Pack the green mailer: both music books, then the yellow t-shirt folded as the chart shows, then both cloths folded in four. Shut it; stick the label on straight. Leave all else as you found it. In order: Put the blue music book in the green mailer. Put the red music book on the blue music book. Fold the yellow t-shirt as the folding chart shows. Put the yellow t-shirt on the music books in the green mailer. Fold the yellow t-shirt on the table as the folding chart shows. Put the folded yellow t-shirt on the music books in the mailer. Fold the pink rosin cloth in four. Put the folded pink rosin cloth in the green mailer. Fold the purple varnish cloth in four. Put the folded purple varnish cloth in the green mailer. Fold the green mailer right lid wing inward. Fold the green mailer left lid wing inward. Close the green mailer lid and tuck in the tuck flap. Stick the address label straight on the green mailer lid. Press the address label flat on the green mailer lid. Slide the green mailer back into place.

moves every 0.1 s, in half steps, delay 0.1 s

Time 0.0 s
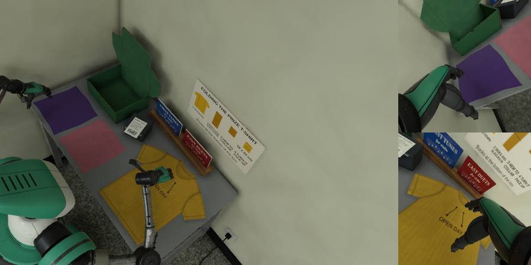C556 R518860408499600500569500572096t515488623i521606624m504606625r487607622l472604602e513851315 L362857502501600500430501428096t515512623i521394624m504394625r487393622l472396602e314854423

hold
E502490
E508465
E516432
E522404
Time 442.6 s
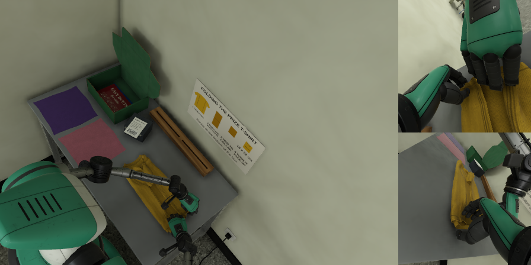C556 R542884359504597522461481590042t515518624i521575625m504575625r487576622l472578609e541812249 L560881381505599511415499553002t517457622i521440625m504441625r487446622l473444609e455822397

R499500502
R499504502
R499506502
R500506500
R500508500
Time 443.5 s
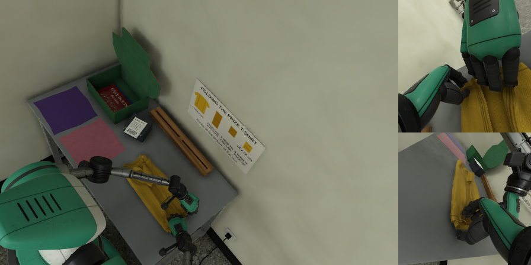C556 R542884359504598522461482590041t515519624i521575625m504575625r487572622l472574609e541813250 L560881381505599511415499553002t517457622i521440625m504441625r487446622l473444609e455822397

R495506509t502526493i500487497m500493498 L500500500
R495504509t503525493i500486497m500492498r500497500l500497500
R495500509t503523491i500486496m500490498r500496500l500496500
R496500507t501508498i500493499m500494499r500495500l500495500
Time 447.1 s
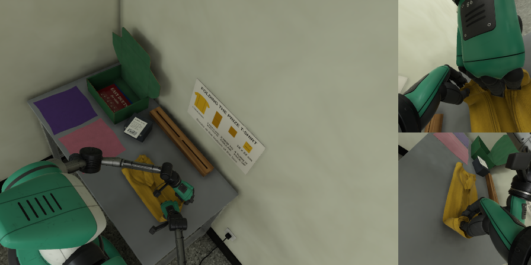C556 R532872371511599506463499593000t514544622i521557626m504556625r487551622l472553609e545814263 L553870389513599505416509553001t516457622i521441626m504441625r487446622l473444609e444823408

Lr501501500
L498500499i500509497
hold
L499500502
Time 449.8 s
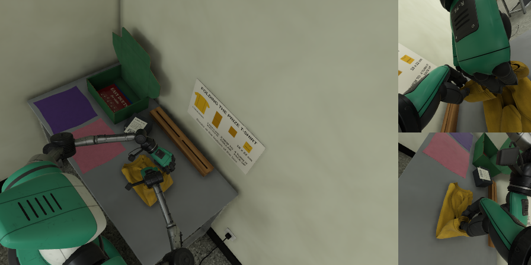C556 R505854401517598487465519592000t514544622i521557626m504556625r487551622l472553609e539812309 L526851421532594493421531553000t517456622i522440626m503442625r488447622l473446609e412821421

R452512556497500497500t503516493i499488495m500494498 L451514558495500493500
R452516556497500497500t504519491i499485494m500493497 L453518555495500493500t502478489i499519492m501510496e463498500
R456520552t504522489i499484493m501492496 L456520552495500493500t501486494i499515495m501507497
R460522547498502499500t505525487i498482492m501491496 L458522549497502495500t500492497i499511496m501506498
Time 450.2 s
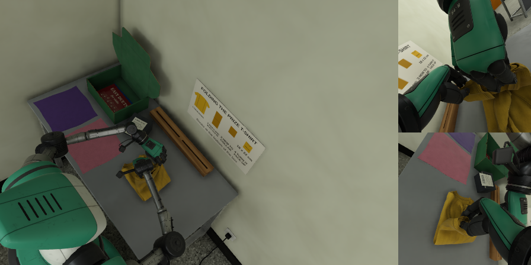C556 R495857413519597484465522591000t514545622i522556626m504556625r487551622l472553609e530811322 L516855432537592490423537553000t517456622i522440626m504442626r488447622l473446609e404821421

R465524541t505526486i497482492e466486542 L462524541497502495500
R469522537498500499500e473474540 L469522537497500495500
R473524532r500499500l500499500e474472536 L470526532497500497500
R474526530498500499500i500481492e470480532 L473528529497500497500
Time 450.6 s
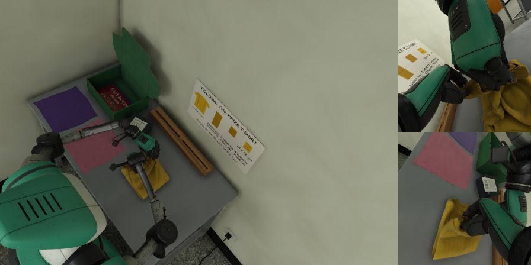C556 R488862421520596482466524591000t513545622i519557625m504556625r487551622l472553609e522807331 L509860440540591487425541552001t517457622i522440626m504442626r488447622l473446609e401822420

R477528530e465490528 L474530528498500496500
R478530526 L477532527498502496500
R481528523500500500500m501490495 L479528524497502497500
R483526520498500499500 L483526520497500497500
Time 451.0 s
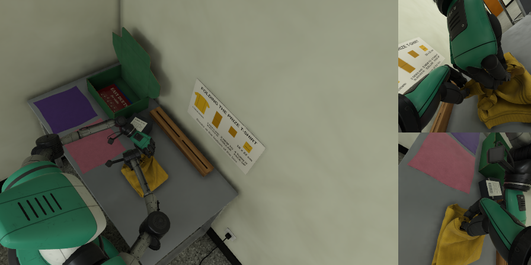C556 R483868426520596481466525591000t511545622i516557625m503556625r487550622l472552609e515807336 L504866446543589485427544552001t517457622i522440626m504442626r488447622l473446609e401824419

R489520517t507523489i503482493m501491496 L487520515
R491514511t508526486i503481492m502490495 L489514509
R496508505t506520491i503484494m502492496 L495506506
Rt505512495i503489496m501494497
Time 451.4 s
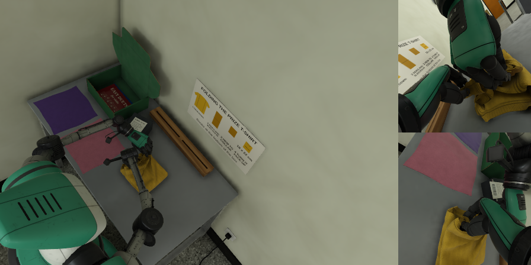C556 R481872429520596480466526591000t512545622i518557626m504556626r487550622l472552609e510807339 L502869448544589485427545551001t517457622i522440626m504442626r488447622l473446609e402825418

Rt504510497i503490497m500495498
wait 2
Rt503511496i499490496m501495498r500499500l500499500
L498498499
Ri499489496
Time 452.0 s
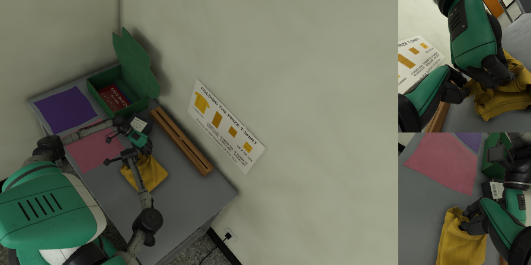C556 R481872429520596481466526591000t514544623i522557626m504556626r487550622l472551609e510807338 L502869448544589485427545551001t517457622i522440626m504442626r488447622l473446609e402824418

hold
hold
R495504503503500500500 L496506502503500500500
R489512507505500497500 L492512506506500500500
R485518511510500495500 L487516510508500499500
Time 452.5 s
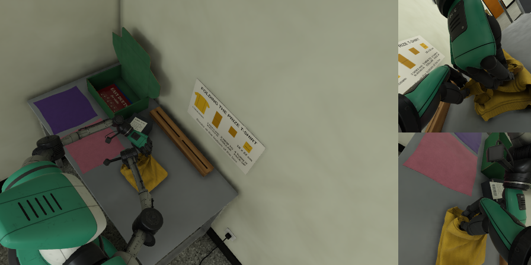C556 R480872429521596482466524591000t514544623i522556626m504556626r487549622l472551609e509808339 L501870448544589486427544552001t517457622i522440626m504442626r488447622l473446609e401825418

R484520513512500495500 L484520513510498501500
R485522511511498496500 L485522511510498503500
R488522508510498498500 L489522509510498506500
R492524506510498501500 L492522509509498508500
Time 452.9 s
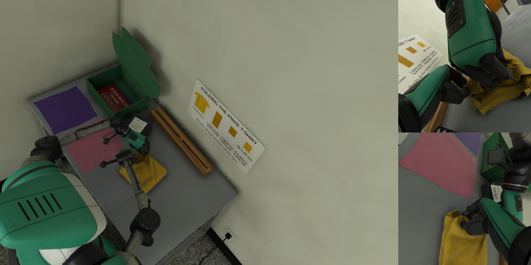C556 R477877432524597490467518592000t514544623i522556626m504556626r487549622l472551609e507810338 L498875451542591493425539554001t517457622i522440626m504442626r488447622l473446609e400825418

R493524505510498503500 L494522508508498509500
R495520506509498505500 L496518505505498510500
R496512505507498504500i498490496 L496512505505498510500r500501500
R496504505506498502500t502506497i499493497m500496498r500502500l500502500 L496504505t499494498i499508497m500504498r500499500l500499500
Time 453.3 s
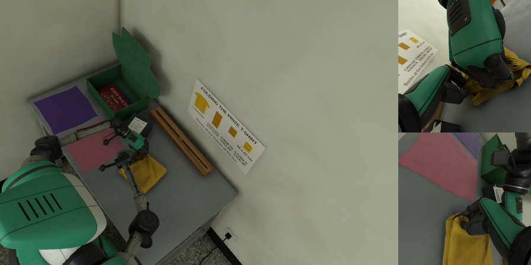C556 R476881433522598495465512593000t514544623i522556626m504556626r487549622l472551609e507813337 L497879453537593497423532555001t517457623i521441626m504442626r488447622l473446609e400824418

R497500503506500502500t501499500i499497499m500499499r500505500l500505500 L496500505505500504500t499503501i499503499m500501499r500495500l499495500
R497498503506500502500t501489501i500504499m500505499r501507500l500509500 L497498503503500503500t498509501i500499499m500498499r500492500l500493500
R499498502t501492502i499501500m500502500r500507500l500506500 L497496503502500504500t498508502i500499500r500494500l500494500
R497496503504498501500t501487501i500507499m500508500r500508499l500507500 L497496503t499512501i500494500m500494500r500493500l500493500
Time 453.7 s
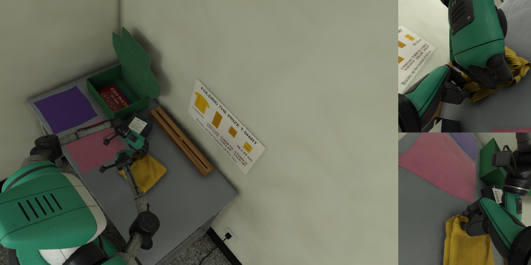C556 R475881434520598499464508593004t515539624i521557625m504557625r488555622l472557609e508814336 L496879454534594500422529555007t516463624i521441625m504441625r488441622l472441609e400824419

R497494503t500495500i500503500m500503500r500505500l500505500 L497494503502498501500t500505500i500497500m500497500r500497500
R497496503504500501500t500492500i500507500m500507500r500509500l500509500 L497494503502498501500t500506500i500494500m500494500r500494500l500493500
R495494503504500501500t500498500i500502500m500502500r500504500l500504500 L496494505503500503500t500501500i500498500m500498500r500498500l500497500
R492494506506498502500t500494500i500506500m500506500r500507500l500507500 L495494506502500504500t500505500i500495500m500495500r500494500l500494500
